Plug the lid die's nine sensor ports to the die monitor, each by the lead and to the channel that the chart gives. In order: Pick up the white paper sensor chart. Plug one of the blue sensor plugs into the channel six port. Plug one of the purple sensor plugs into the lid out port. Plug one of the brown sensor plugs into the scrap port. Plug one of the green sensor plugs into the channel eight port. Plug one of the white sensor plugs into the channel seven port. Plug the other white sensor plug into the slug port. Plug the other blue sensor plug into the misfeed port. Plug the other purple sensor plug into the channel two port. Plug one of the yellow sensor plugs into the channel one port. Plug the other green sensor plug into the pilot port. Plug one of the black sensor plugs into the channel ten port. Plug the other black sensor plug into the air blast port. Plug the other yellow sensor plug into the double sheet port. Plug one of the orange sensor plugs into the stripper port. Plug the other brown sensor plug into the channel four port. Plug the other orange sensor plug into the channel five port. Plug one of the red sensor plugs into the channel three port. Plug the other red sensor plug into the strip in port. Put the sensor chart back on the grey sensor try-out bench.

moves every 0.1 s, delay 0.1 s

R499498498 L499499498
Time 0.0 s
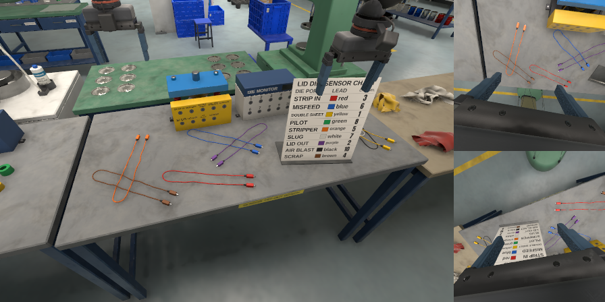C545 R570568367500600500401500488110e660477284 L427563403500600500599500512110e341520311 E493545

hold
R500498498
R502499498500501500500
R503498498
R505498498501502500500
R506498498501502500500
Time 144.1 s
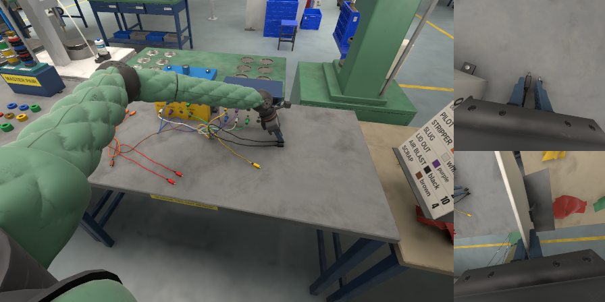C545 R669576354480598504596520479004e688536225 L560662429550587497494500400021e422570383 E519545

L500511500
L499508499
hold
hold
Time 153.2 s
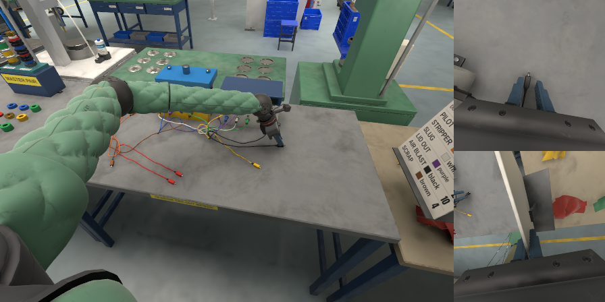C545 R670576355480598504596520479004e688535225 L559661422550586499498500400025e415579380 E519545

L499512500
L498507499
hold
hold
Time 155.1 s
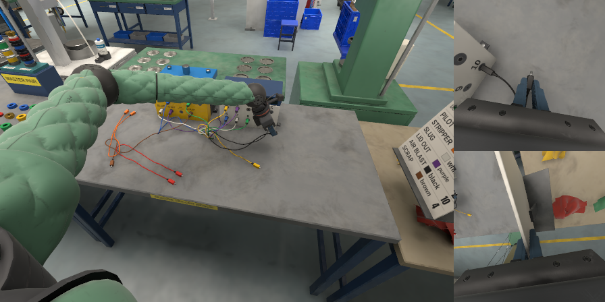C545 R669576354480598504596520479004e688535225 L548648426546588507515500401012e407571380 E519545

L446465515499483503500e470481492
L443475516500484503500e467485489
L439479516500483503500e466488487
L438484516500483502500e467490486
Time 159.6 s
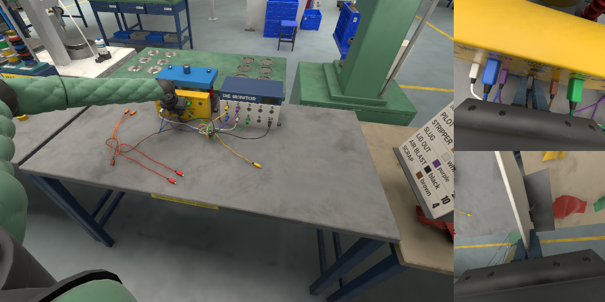C545 R670576355480598504596520479004e689536226 L442656473510586549598500479012e356565355 E519545

L499499497
hold
L499498498500500500500
hold
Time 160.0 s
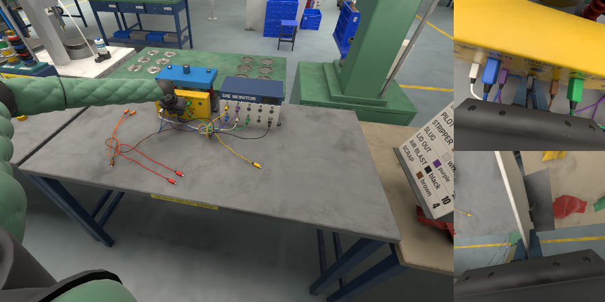C545 R670576355480598504596520479004e689536225 L441656472511586550598500479012e356565354 E519545

hold
L499498498
L499498498500500500513
hold
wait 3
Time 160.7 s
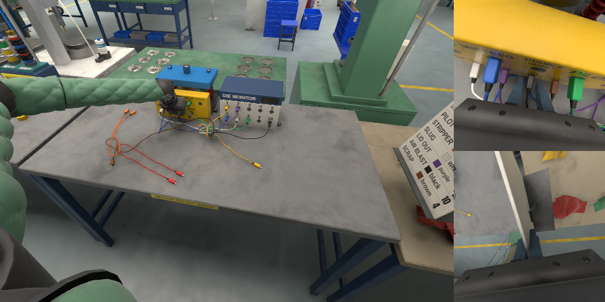C545 R670575355480598504596520479004e689536225 L441656472511586550598500479025e356565354 E519545

L499494496500501500500
L498486492501503501500
L497471487501506501500
L499459482501510502500
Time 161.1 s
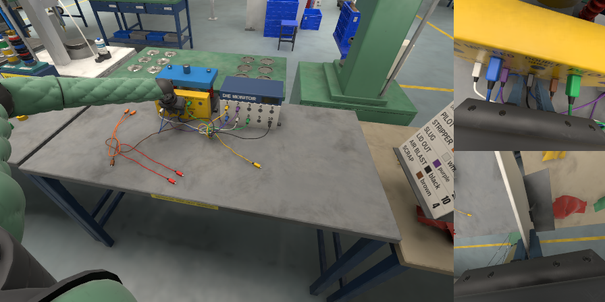C545 R670576355480598504596520479004e689536225 L441654471511586550597501477025e354564353 E519545

L505450477499515503500e491484493
L515449472496520505500e496481498
Re498500511 L528457468494524506500
L539474463493527506500
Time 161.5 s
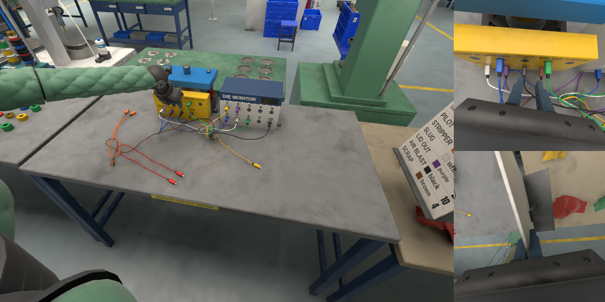C545 R670575355480598505596520479004e689536225 L444636462517587546591504459025e348558348 E519544

L547486461493527506500
L549499458493527506500
L549503459494527505500
L548505459495527503500
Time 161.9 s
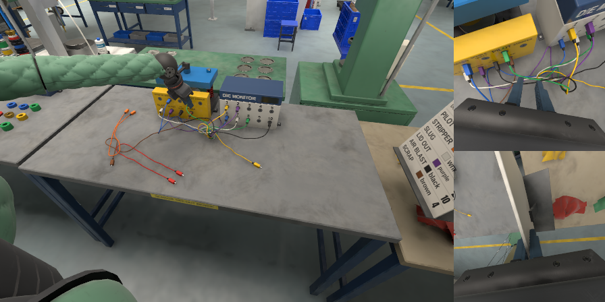C545 R670575355480598504596520479004e689535226 L461629447523592530569507428025e351554351 E519545

L549506458495527502500e525503521
L548506458495527501500e529503523
L548506458495528500500e530504523
L547508458496528498500e529509521
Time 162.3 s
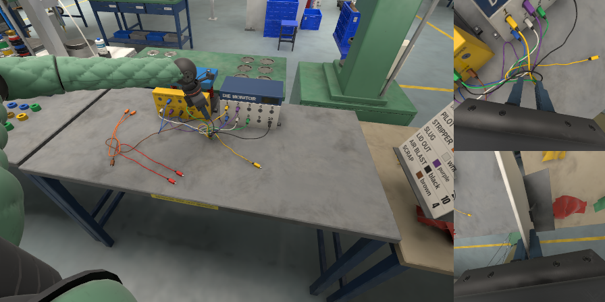C545 R670576355480598504596520479004e689535225 L481632430528595514537503407025e358555357 E519545

L547508459496527497500e530510521
L547510458496527496500e534513522
L545513460497527495500e533517520
L546515460498527494500e536520520
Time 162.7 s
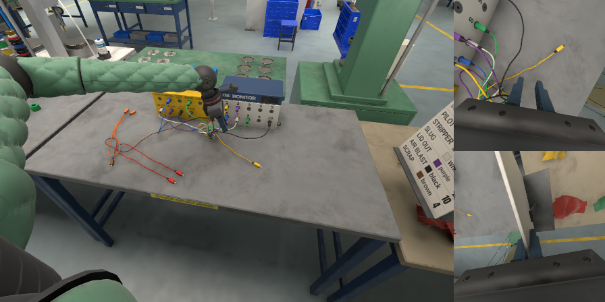C545 R670575355480598504596520479004e689535226 L500636413533594497499497400025e368557364 E519545

L543522463498526493500e537524519
L541528466498525492500e537528517
L536534473498523491500e535532514
L529537480499520491500e533533511
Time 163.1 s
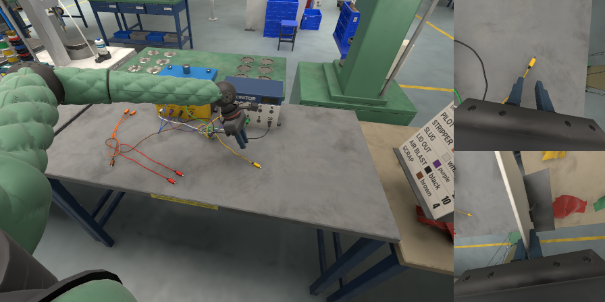C545 R670576355480598504596520479004e688535226 L519645398537591481461496408025e380566371 E519545

L519532487499514493500
L511522492500509496500
L505510496500505498500
hold
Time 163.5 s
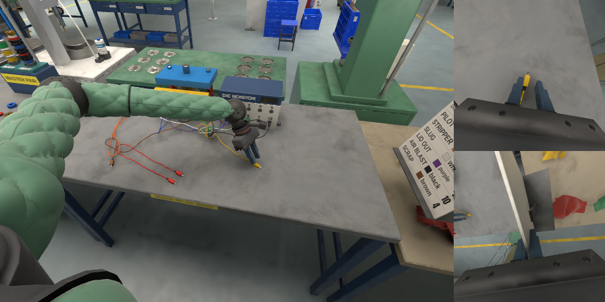C545 R670576355480598504596520479004e688535225 L528658392540587471442499419025e388576373 E519545

hold
hold
hold
hold
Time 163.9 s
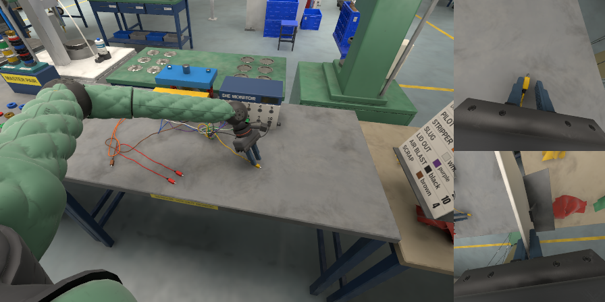C545 R670575355480598504596520479004e688535225 L529660392540587470440500420025e389577373 E519545

hold
L497498499
hold
hold
hold
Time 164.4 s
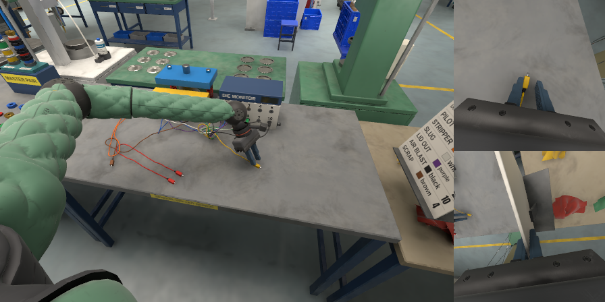C545 R670575355480598504596520479004e688535225 L528659392540587470440500420025e389577373 E519545

L500505502501501499500
L501511504501502499500
L500514503
L499513500
L498508499
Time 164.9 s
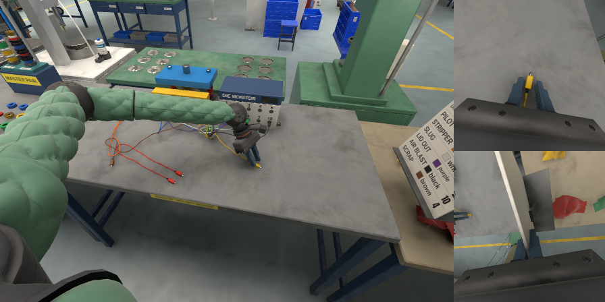C545 R670575355480598504596520479004e688535225 L529663393540587470439501421025e390579373 E519545

hold
L499498499
L499499499500500500475
L499499499
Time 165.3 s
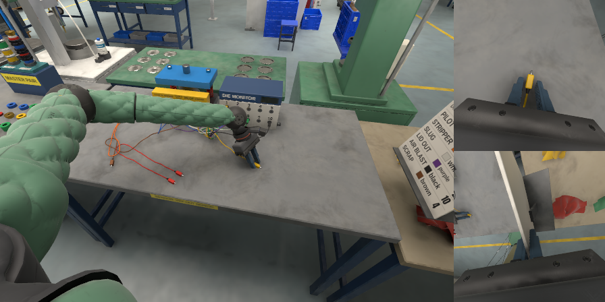C545 R670575355480598504596520479004e688535225 L529666393540587470439501421025e390581373 E519545

hold
hold
hold
hold
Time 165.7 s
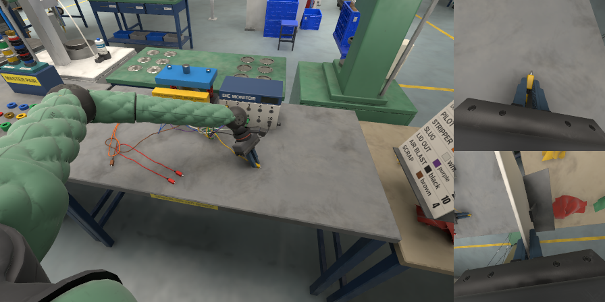C545 R670575355480598504596520479004e688535225 L529666393540587470439500421012e391581373 E519545

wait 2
L496492501500497501500e503496502
L491483503500494502500e498491501
L484469506501489503500e489481499
L477460508501484504500e481475496
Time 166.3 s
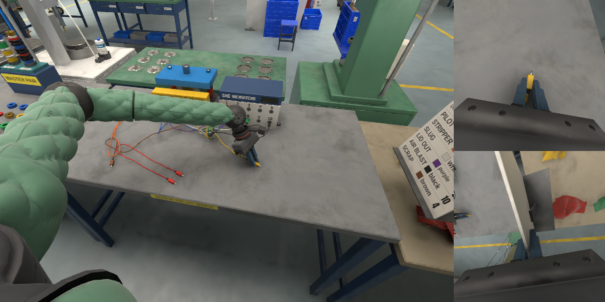C545 R670576355480598504596520479004e688535225 L527663394540587471442500419012e389578372 E519545

L469455515501478504500
L462455521501474504500
L456462527501473504500
L454471531501472503500e470481484
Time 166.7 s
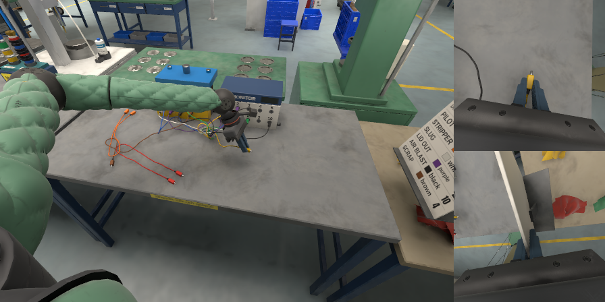C545 R670575355480598504596520479004e688535225 L516646400541590485468499405012e376567368 E519545

L452479535501472502500e473485484
L451483538501471501500e476490484
L451487539500471501500e479494485
L451490539500472501500e483497487
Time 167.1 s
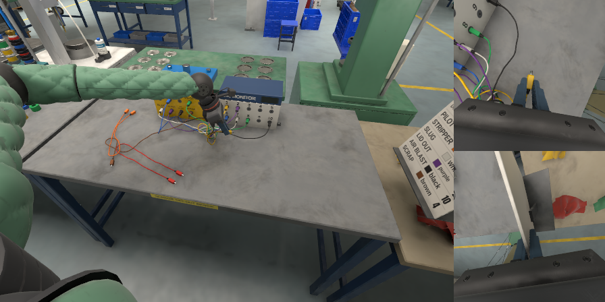C545 R670575355480598504596520479004e689535226 L497637414541591502508499400012e362559360 E519545

L451493539501472500500e485498488
L451495539501472500500e488499490
L451494540501472500500e492499493
L451495540501472500500e494497495
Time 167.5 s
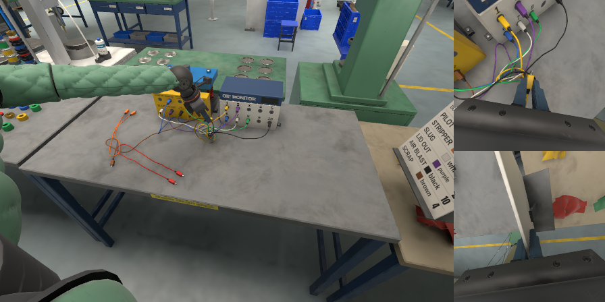C545 R670576355480598504596520479004e689536226 L478634431537591519547499412012e353558353 E519545

L451495541502472500500
L450496541503471500500
L451497541503471499500
L453502540504472498500e504501504
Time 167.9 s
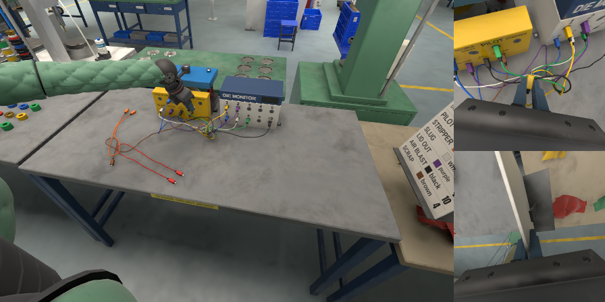C545 R670575355480598504596520479004e689535226 L458632448526591533578500437012e348556349 E519545

L459510538504473498500e509505508
L469517534505477498500e514509513
L482520523504483499500
L492517514503490500500
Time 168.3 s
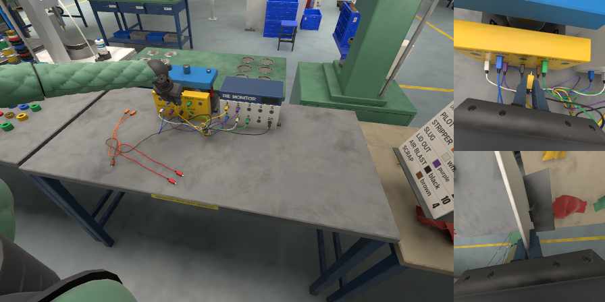C545 R670575355480598505596520479004e689535226 L442637464515588545595500470012e349558349 E519544

L499508505
L500502500501499500500
hold
hold
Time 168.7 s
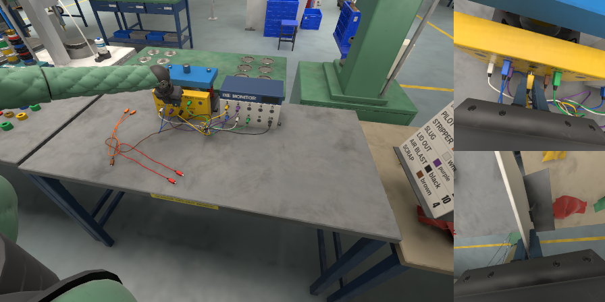C545 R670575355480598505596520479004e689535225 L440641468510587548598500479012e351559350 E519545

hold
L499499500
hold
L500499500
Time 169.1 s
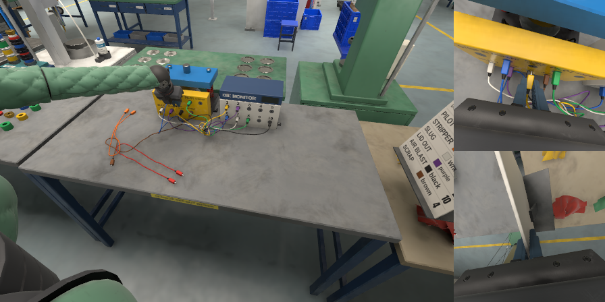C545 R670575355480598504596520479004e689535226 L440641468510587549598500479012e351559350 E519545

hold
hold
hold
L500498501499500500500
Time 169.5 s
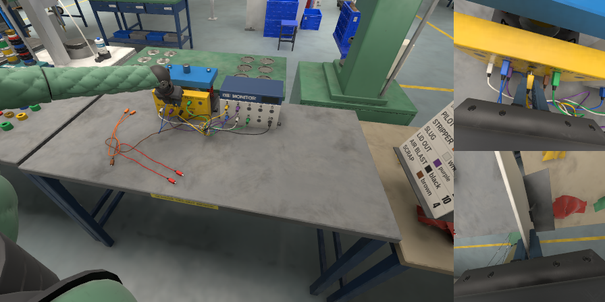C545 R670575355480598504596520479004e689535225 L441641468510587549598500479012e351559350 E519545

L500498503
L501498507499500500500
L501499508
L502499509
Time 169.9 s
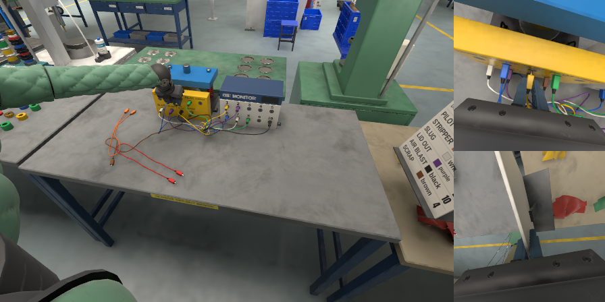C545 R670575355480598504596520479004e689535226 L441641470510587547598500479012e352560352 E519545

L501499510
L501499509
hold
hold
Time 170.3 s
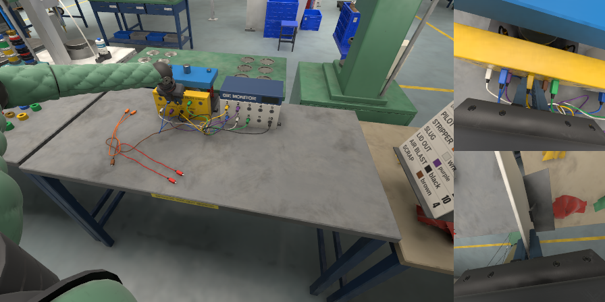C545 R670575355480598504596520479004e689535226 L442641473510588546598500479012e355560355 E519545

hold
L499499500
L498499497
L498499496
hold
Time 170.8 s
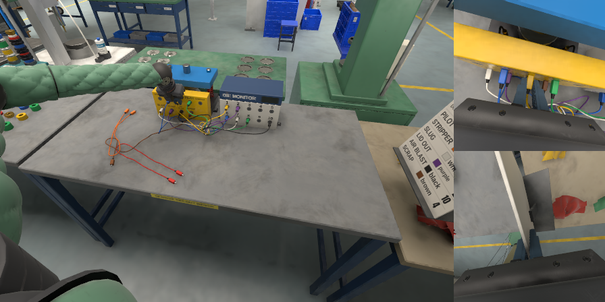C545 R670575355480598504596520479004e689535226 L441641472510587548598500479012e354560353 E519545

hold
L499499497500500500513
hold
hold
